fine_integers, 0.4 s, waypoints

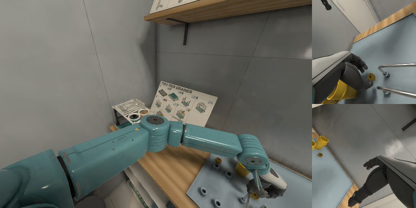R 522 -375 232, 33 -11 -94, 95 2 33, 96, tips 15 -12 123, 24 105 124, 6 106 125. L 535 -161 49, 0 0 -100, -46 89 0, 35, tips 15 -22 125, 23 -72 125, 6 -72 125. Base. Head 34 29. Camera 186 50 508, 73 48 -49, 55 -83 0
52217,-37497,23200,19907,19982,2240,9600,1510,-1201,12308,2399,10537,12436,615,10634,12532,53543,-16097,4947,-7431,30491,33,3514,1537,-2168,12460,2349,-7180,12541,613,-7184,12534,0,0,0,5882,5112

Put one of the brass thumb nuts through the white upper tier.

52217,-37496,23203,19907,19982,2241,9600,1500,-1198,12308,2322,10566,12424,621,10634,12532,53500,-16077,2401,-7425,30487,35,3543,1547,-2133,12465,2346,-7185,12538,612,-7202,12539,0,3,1,5879,5114
